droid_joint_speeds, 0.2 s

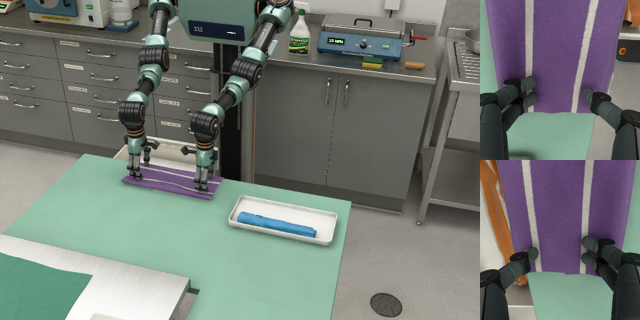R joints 52 -12 33 -6 -89 10, 632 -109 870, -6 2 -100, 100 0 -6, 53, tips 0 -36 145, 12 34 147, -12 35 146. L joints 51 -10 35 -5 -90 8, 635 133 870, -5 -2 -100, -100 0 5, 55, tips 0 37 145, 12 -36 147, -12 -35 147. Torso joints 780. Base. Camera 1958 641 1884, -80 -24 -55, -29 96 1

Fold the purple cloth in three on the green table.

[0.01, 0.00, -0.02, 0.00, 0.01, 0.00, 0.56, 0.000, 0.000, 0.000, 0.000, 0.000, 0.000, 0.000, 0.000, 0.000, 0.01, 0.00, -0.02, 0.00, 0.01, 0.00, 0.55, 0.000, 0.000, 0.000, 0.000, 0.000, 0.000, 0.000, 0.000, 0.000, 0.000, 0.042, 0.000, 0.00]
